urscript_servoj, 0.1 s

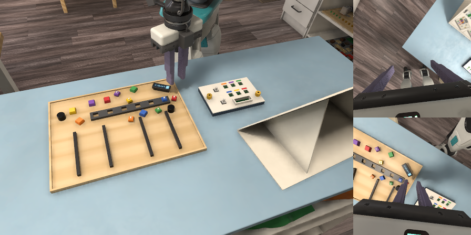R joints 125 28 114 130 87 40 58, 118 -517 74, 0 0 -100, 45 89 0, 30. L joints 99 12 -87 88 99 -95 77, 441 0 234, 0 0 -100, 0 -100 0, 128. Torso joints 390. Base. Camera 342 -1037 552, -25 60 -76, 91 41 3
servoj([2.1889, 0.4805, 1.9833, 2.2604, 1.5192, 0.6996, 1.0143]) # right
rq_move(195) # right
servoj([1.7239, 0.2095, -1.5174, 1.5397, 1.7192, -1.6592, 1.3419]) # left
rq_move(0) # left
set_torso([0.390])
set_base([0.000, 0.000, 0.0000])

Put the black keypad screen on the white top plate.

servoj([2.1982, 0.5391, 1.9446, 2.2632, 1.5402, 0.7000, 0.6157]) # right
set_base([0.000, 0.000, -0.0003])
